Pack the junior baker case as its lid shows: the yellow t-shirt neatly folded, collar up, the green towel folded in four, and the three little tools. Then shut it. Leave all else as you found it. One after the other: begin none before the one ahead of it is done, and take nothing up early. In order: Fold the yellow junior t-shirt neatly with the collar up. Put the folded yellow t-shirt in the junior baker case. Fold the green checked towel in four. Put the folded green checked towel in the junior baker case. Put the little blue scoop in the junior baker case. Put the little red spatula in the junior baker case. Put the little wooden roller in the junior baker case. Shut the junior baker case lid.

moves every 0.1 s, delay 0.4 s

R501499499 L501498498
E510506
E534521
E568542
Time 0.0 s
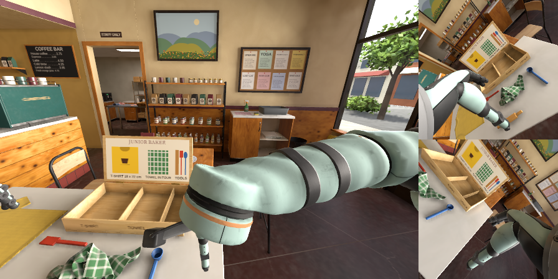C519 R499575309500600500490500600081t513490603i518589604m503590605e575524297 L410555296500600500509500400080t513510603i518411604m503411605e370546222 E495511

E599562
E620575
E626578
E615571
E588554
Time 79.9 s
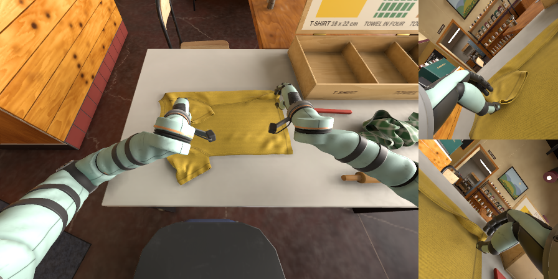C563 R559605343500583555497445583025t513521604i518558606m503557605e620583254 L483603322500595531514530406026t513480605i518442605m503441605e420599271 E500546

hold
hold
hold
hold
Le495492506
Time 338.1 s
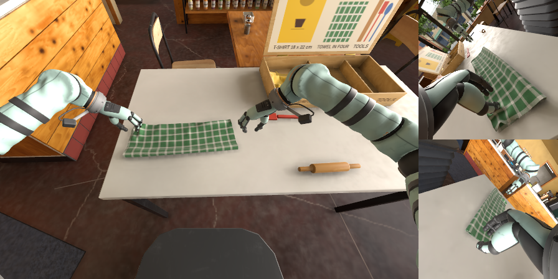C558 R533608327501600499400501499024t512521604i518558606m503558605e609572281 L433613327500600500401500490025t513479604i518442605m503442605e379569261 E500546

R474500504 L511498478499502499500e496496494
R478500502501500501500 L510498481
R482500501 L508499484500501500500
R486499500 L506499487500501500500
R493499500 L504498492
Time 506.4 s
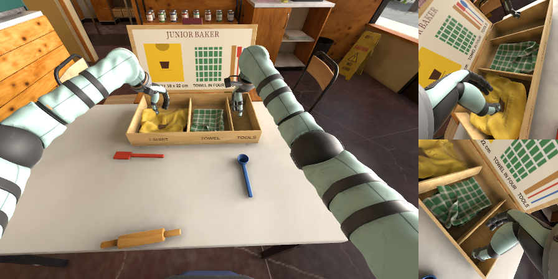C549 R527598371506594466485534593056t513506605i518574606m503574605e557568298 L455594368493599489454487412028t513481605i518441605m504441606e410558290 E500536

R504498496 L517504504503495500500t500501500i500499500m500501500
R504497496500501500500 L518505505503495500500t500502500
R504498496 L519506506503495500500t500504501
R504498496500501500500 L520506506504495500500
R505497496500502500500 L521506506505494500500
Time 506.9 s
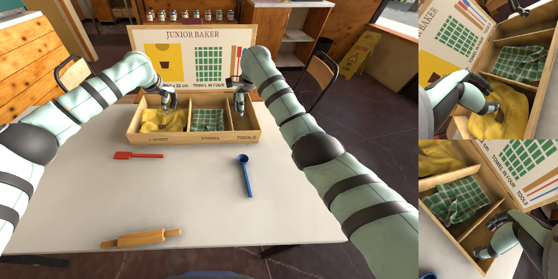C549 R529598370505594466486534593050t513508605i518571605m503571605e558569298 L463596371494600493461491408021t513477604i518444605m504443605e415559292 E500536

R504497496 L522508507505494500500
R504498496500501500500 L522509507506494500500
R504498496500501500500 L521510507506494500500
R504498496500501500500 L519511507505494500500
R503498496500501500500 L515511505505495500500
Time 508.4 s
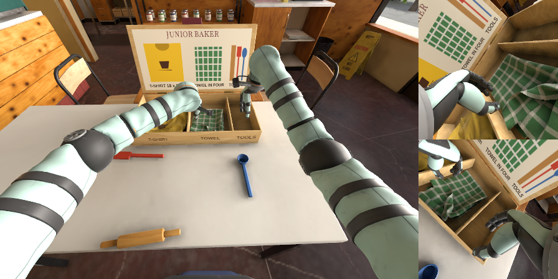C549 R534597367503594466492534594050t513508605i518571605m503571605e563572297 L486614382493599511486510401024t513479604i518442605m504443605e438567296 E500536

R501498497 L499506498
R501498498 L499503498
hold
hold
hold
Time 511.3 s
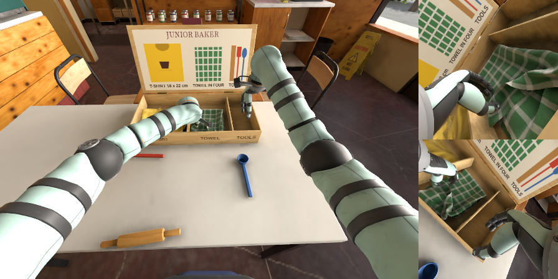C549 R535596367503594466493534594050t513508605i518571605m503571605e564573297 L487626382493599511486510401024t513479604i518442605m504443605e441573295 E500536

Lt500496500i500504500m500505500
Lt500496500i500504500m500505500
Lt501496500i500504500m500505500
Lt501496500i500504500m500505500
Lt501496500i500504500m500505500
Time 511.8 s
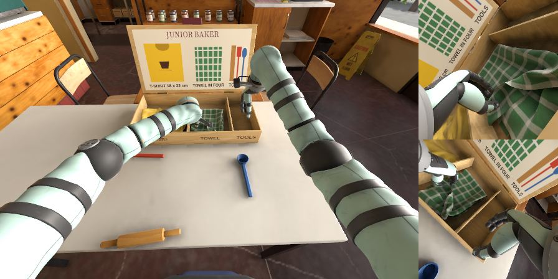C549 R535597367503594466493534594050t513508605i518571605m503571605e564573297 L487626382493599511486510401016t512476604i518446605m504448605e441573295 E500536

Lt500496500i500504500m500505500
Lt500495500i500505500m500505500
Lt500495500i500505500m500506500
Lt501494500i500505500
Li500506499m500505499
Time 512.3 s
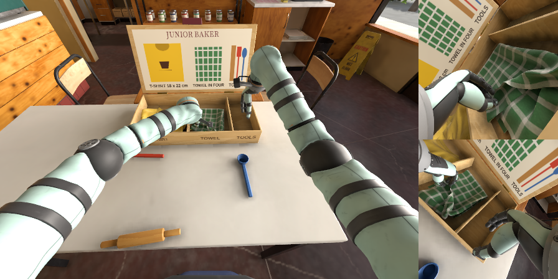C549 R535597367503594466493534594050t513508605i518571605m503571605e564573297 L487626382493599511486510401005t512471604i518452605m504455606e441573295 E500536

Lt501498499i500507498
Lt501492498i499505499m500504498
Lt501487496i499506497m501505497
Lt501483495i498509497m501506497
hold
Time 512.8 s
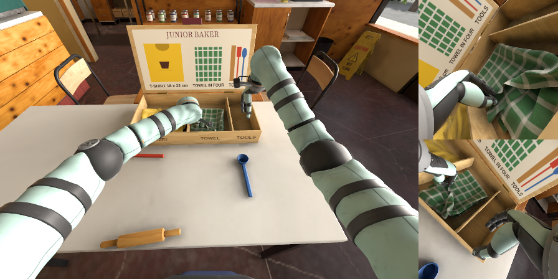C549 R535597367503594466493534594050t513508605i518571605m503571605e564573297 L487626382493599511486510401000t512470606i518456606m503459607e441573295 E500536

Lt501486495
hold
hold
hold
hold
hold
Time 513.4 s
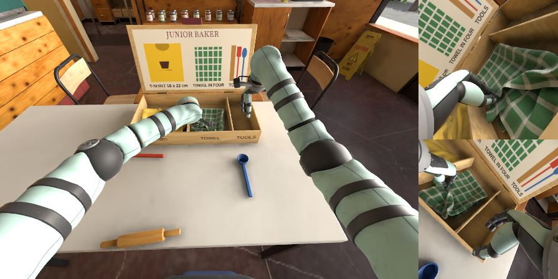C549 R535597367503594466493534594050t513508605i518571605m503571605e564573297 L487626382493599511486510401000t513465605i517460605m504460607e441573295 E500536

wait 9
L499498497499500500500
L499496496497500501500
L498493496495499501500i500507497
L499491494493499501500
L499490492491499501500
L500490492491499501500
L500492492492500501500
L500494492493500501500
L499495494494499501500
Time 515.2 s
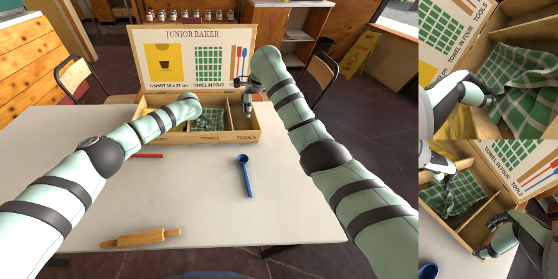C549 R535597367503594466493534594050t513508605i518571605m503571605e564573297 L486624380492600503487502401000t512465605i518460605m504460607e442571295 E500536

L499496495495499501500
L500497495
hold
R500498498
hold
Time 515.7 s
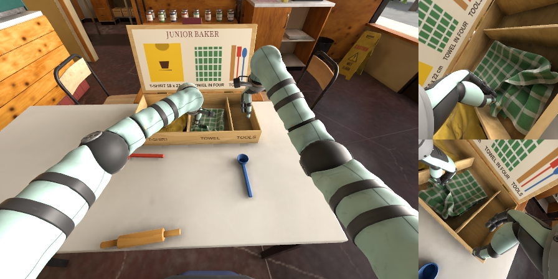C549 R535597367503594466493534594050t513508605i518571605m503571605e564573297 L486621377491599489488487401000t512465605i519460605m504460607e446568296 E500536

L500498498i498506498
L502497500502501499500t501492497i499502499m500502498
L503495501505502498500t501501499i499495500m500494498
L503494501505502497500t501507500i501490501m500489500e496498501
L504494501505501497500t501508500i501489501m500488500
L504494502505501497500i500491500m500493500
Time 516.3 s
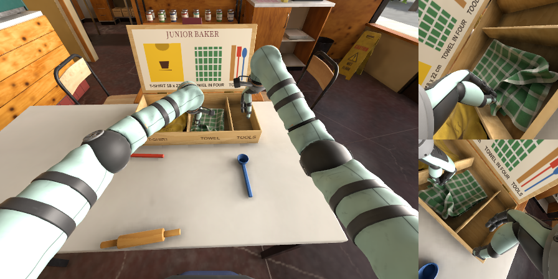C549 R535597367503594466493534594050t513508605i518571605m503571605e564573297 L486620376490599486489485402000t512465605i518460605m504460607e447567296 E500536

L505494502505501497500t500503500i500495499
L505494502505501497500
L504494502505502497500
L504494502506502498500m500501500
L504495502506501498500
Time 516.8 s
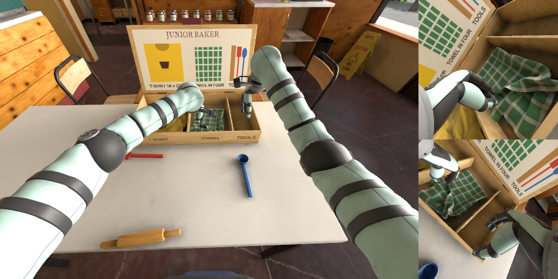C549 R535597367503594466493534594050t513508605i518571605m503571605e564573297 L489619379495600495485495401010t513472605i518450606m504448606e444567297 E500536

L504495502505501497500
L504494501504502497500
L502496500503501498500
hold
hold
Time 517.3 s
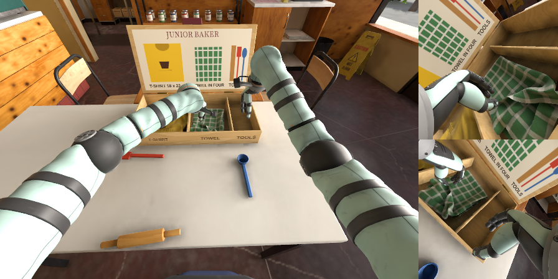C549 R535597367503594466493534594050t513508605i518571605m503571605e564573297 L492616381499600506483505402012t513473604i518448605m504448605e443568296 E500536

hold
Lt504508500i500505498m500506497
Lt504509501
Lt504509501i500505499m500506498
Lt503509500i500504499m500505497
Lt503508500i500504499m500505497
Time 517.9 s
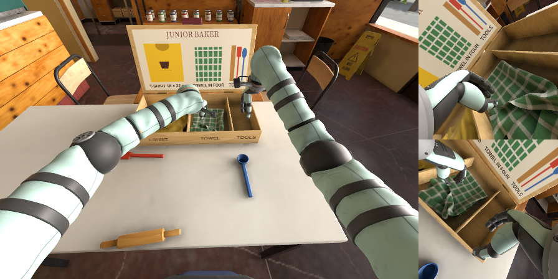C549 R535597367503594466493534594050t513508605i518571605m503571605e564573297 L493615382502599510482510402012t513473604i518448605m504449605e441568296 E500536

Lt503508500i499504499m500505497
Lt503505500i499504499
Lt503503500i499504499
Li500504498
Lt503501500
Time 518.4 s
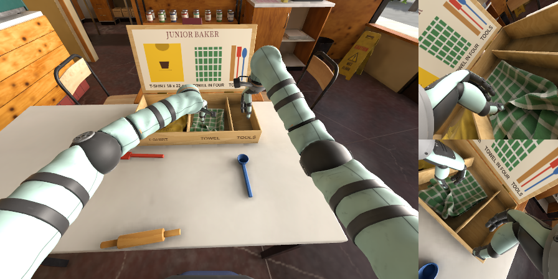C549 R535597367503594466493534594050t513508605i518571605m503571605e564573297 L493615382502599510482510402017t519487605i518456603m504458600e441568296 E500536

Li500502499
Lt502501500
Lt502501500
hold
Lt502500499
hold
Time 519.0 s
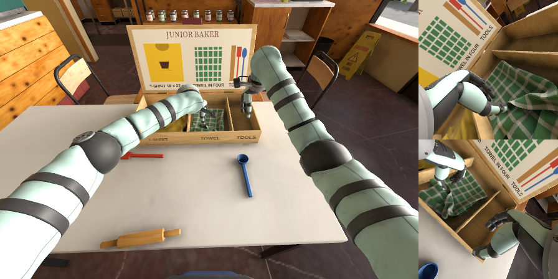C549 R535597367503594466493534594050t513508605i518571605m503571605e564573297 L493615382502599510482510402018t524492605i517462600m504461599e441568296 E500536

Lt502500500
Lt501500500
Lt501500500
Lt501500500
hold
Lt501500500
Lt501500500
Lt501500500
Lt501500500
Lt501500500
Lt501500500
Lt501500500
Lt501500500
Lt501500499
Lt501500499
Lt501500500
Lt501500500
Lt501500500
Lt501500500
Lt501500500
Lt501500500
Lt501500500
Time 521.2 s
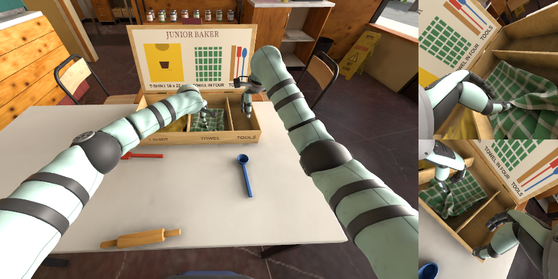C549 R535597367503594466493534594050t513508605i518571605m503571605e564573297 L493615382502599510482510402018t532492604i517462600m504461599e441568296 E500536

Lt501500500
Lt501500500
Lt501500500
Lt501500499
Lt501500499
Lt501500500
Lt501500500
Lt501500500
Lt501500500
Lt501500500
Lt501500500
Lt501500500
Lt501500500
Lt501500499
Lt501500499
Lt501500499
Lt501500500
Lt501500500
Lt501500500
Lt501500500
Lt501500500
Lt501500500
Lt501500500
Lt501500500
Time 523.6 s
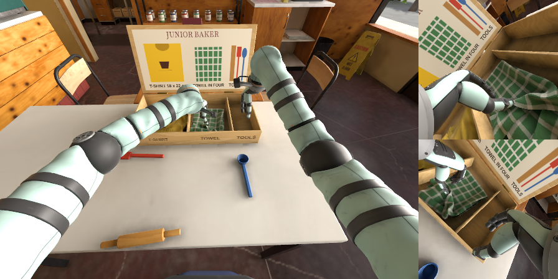C549 R535597367503594466493534594050t513508605i518571605m503571605e564573297 L493615382502599510482510402018t538492603i517462600m504461599e442568296 E500536

Lt501500500
Lt501500500
Lt501500499
Lt501500499
Lt501500499
Lt501500500
Lt501500500
Lt501500500
Lt501500500
Lt501500500
Lt501500500
Lt501500500
Lt501500499
Lt501500499
Lt501500499
Lt501500500
Lt501500500
Lt501499500
Lt501500500
Lt501500500
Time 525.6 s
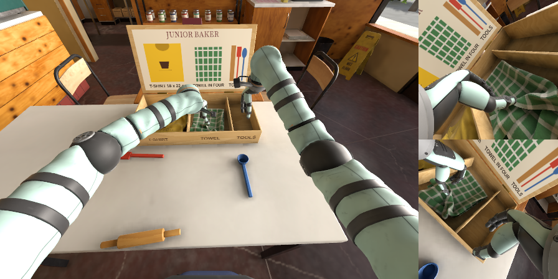C549 R535597367503594466493534594050t513508605i518571605m503571605e564573297 L493615382502599510482510402018t544492601i517462600m504461599e441568296 E500536

Lt501501500
Lt502505499
hold
hold
Lt502502499
hold
hold
Lt502500499
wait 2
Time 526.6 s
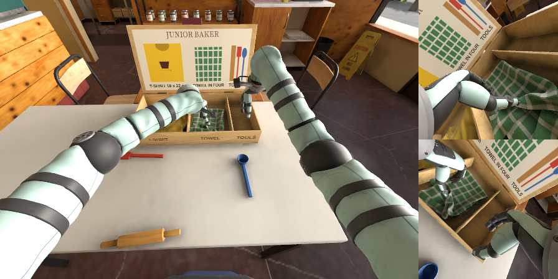C549 R535597367503594466493534594050t513508605i518571605m503571605e564573297 L493615382502599510482510402023t548497599i517462600m504461599e441568296 E500536

Lt502500500
Lt502500500
Lt502500499
Lt502500499
hold
Lt502500499
hold
Lt502500499
hold
Lt502500499
hold
Lt502500499
hold
Lt502500499
hold
Lt502499499
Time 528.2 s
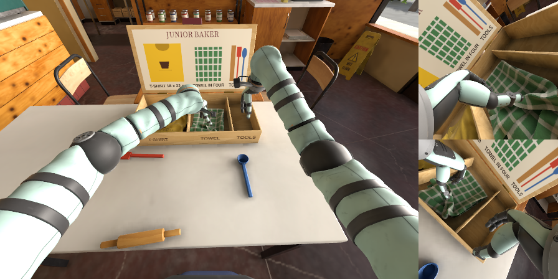C549 R535597367503594466493534594050t513508605i518571605m503571605e564573297 L493615382502599510482510402023t556497596i517462600m504461599e442568296 E500536

hold
Lt502500499
Lt502500499
hold
L500498499t507496495
L501498500500501500500t507496495
L502499500501502500500t507497495
L502499500t506498496
L502499500501501500500t507498495
L502498500501501500500t506498495
L502499500501502500500t506498495
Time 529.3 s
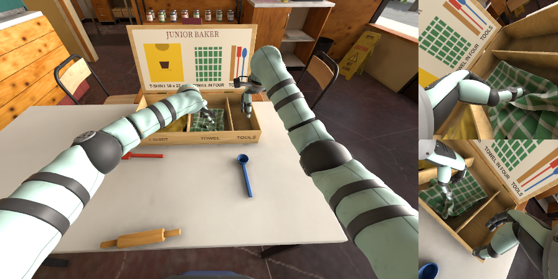C549 R535597367503594466493534594050t513508605i518571605m503571605e564573297 L493615383502599510481510402019t565493591i517462600m504461599e442568296 E500536

L502499500t506498495
Lt506498495
Lt506498494
Lt505497494
Lt505497494
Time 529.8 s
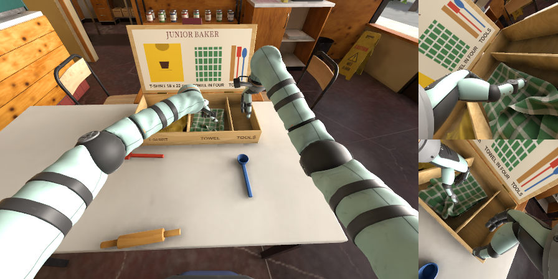C549 R535597367503594466493534594050t513508605i518571605m503571605e564573297 L495616384502599512478512403016t574490583i517462600m504461599e444568296 E500536

Lt505497494
Lt505497494
Lt504497494
Lt504497493
L500498498t504497492
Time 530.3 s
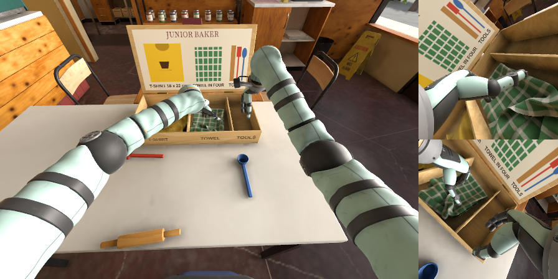C549 R535597367503594466493534594050t513508605i518571605m503571605e564573297 L495616384502599512478512403012t583486575i517462600m504461599e445568296 E500536

Lt505497491
Lt505495489
L499498498t505494488
Lt504494488
Lt503495489
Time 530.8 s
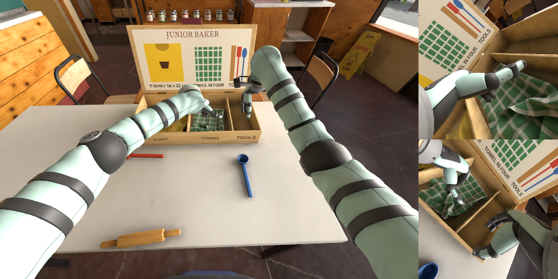C549 R535597367503594466493534594050t513508605i518571605m503571605e564573297 L495616384502599512478512403007t590482564i517462600m504461599e445568296 E500536

hold
hold
L499499498
L500501498500501500500
L500503497
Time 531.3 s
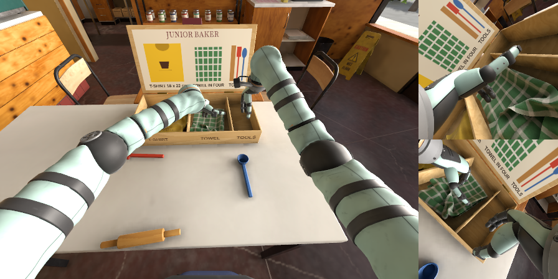C549 R535597367503594466493534594050t513508605i518571605m503571605e564573297 L495616384502599512478512403000t597474547i517462600m504461599e445568296 E500536

L500503497
L500503498
L500503498
L500504497499500500500
L500504497
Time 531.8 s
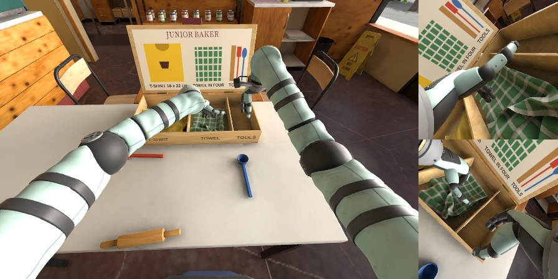C549 R535597367503594466493534594050t513508605i518571605m503571605e564573297 L495617384502599511477512403000t598472543i517462600m504461599e445568296 E500536

L500503497
L499503497
L499503497
L499503497
L499504497499500500500
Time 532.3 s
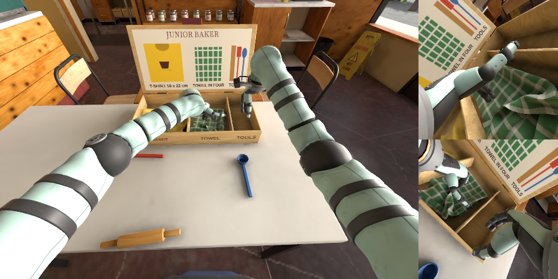C549 R535597367503594466493534594050t513508605i518571605m503571605e564573297 L496620384502599510477511403000t598472543i517462600m504461599e447570296 E500536

L500504497
L500503496
L499503496499500500500
L499503496
L500503495499500501500
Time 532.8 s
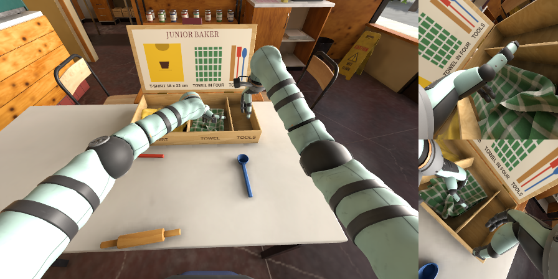C549 R535597367503594466493534594050t513508605i518571605m503571605e564573297 L495623384502599510477510403000t598472543i517462600m504461599e448571295 E500536

L500503494498500501500
L499501494498500501500
L498500494497500501500
L498498493497500501500
L499497492497500500500
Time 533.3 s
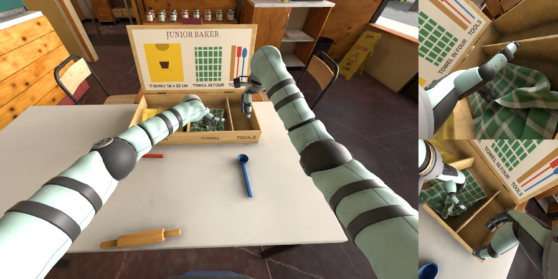C549 R535597367503594466493534594050t513508605i518571605m503571605e564573297 L496626383502600508477508403000t598472543i517462600m504461599e450572295 E500536

L498498492497500500500
L498498492497500501500
L498497493497500501500
L497497493497500501500
L497498493497500501500
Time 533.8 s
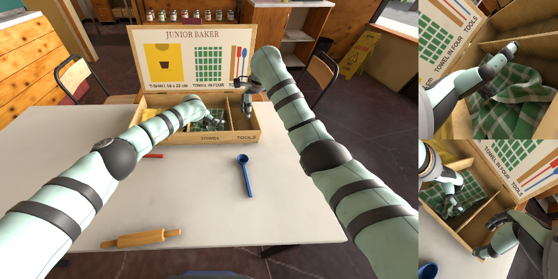C549 R535597367503594466493534594050t513508605i518571605m503571605e564573297 L495627381501600503477503403000t598472543i517462600m504461599e449572295 E500536

L497498493497500500500
L496497494498500500500
L495498495498500501500
L494498495497500501500
L494498495
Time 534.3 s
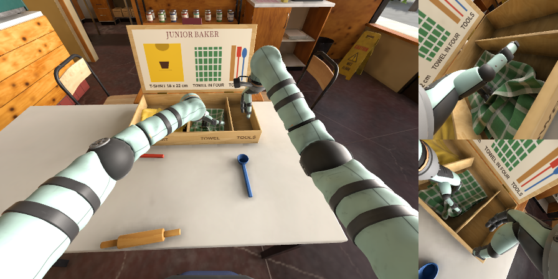C549 R535597367503594466493534594050t513508605i518571605m503571605e564573297 L494627378499600497477497403000t598472543i517462600m504461599e448572295 E500536

L495498496498500500500
L495498496
L496497496499500500500
hold
hold
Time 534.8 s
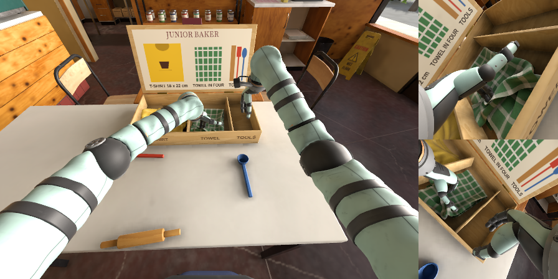C549 R535597367503594466493534594050t513508605i518571605m503571605e564573297 L492627376498600493477492403000t598472543i517462600m504461599e445572295 E500536

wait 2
L499498497500500501500
L498498496499499501500
L497498496499498502500
L496498495499498502500
L496498494499498502500
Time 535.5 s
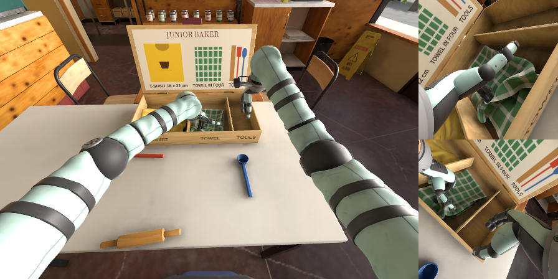C549 R535597367503594466493534594050t513508605i518571605m503571605e564573297 L490627375498600491477490403000t598472543i517462600m504461599e444572295 E500536

L496498494498498503500
L497498494498498503500
L497498494498497502500
L497498493498497501500
L497497493498497501500
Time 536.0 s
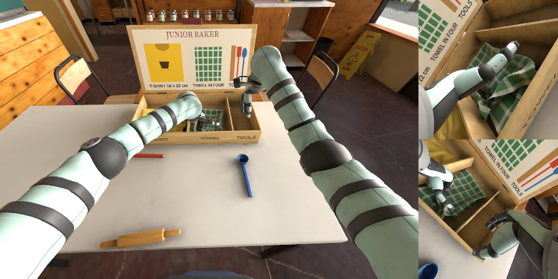C549 R535597367503594466493534594050t513508605i518571605m503571605e564573297 L489627374495599489480488403000t598472543i517462600m504461599e443572295 E500536

L497497493498497501500
L498498493497496500500
L498498493497496500500
L498498493498497501500
L498498493498497501500
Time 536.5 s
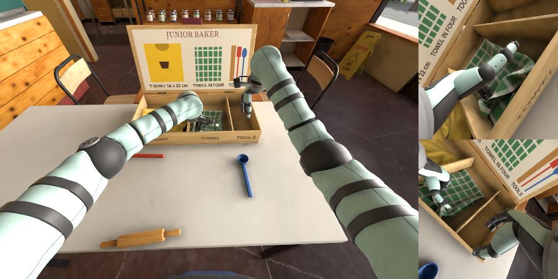C549 R535597367503594466493534594050t513508605i518571605m503571605e564573297 L487627371492598484486483402000t598472543i517462600m504461599e443572295 E500536

L498498493498496500500e501496501
L498497493498496500500e500496501
L498497493498497500500
L499498493498497500500
L499497493498496500500
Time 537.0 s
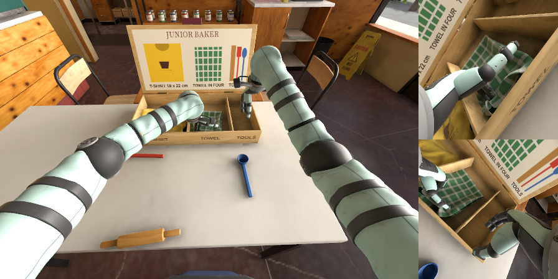C549 R535597367503594466493534594050t513508605i518571605m503571605e564573297 L487627368492598479492479403000t598472543i517462600m504461599e442572295 E500536

L499497493498496500500
L499498494499497500500
L499498495499498500500
L500498496499498500500
hold
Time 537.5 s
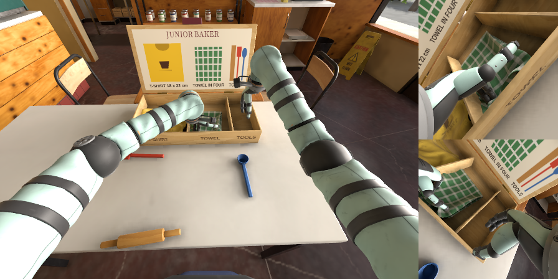C549 R535597367503594466493534594050t513508605i518571605m503571605e564573297 L486626365494597475499475403000t598472543i517462600m504461599e440571296 E500536

hold
L499494498
L499491499
L500490500501500499500
L501489500
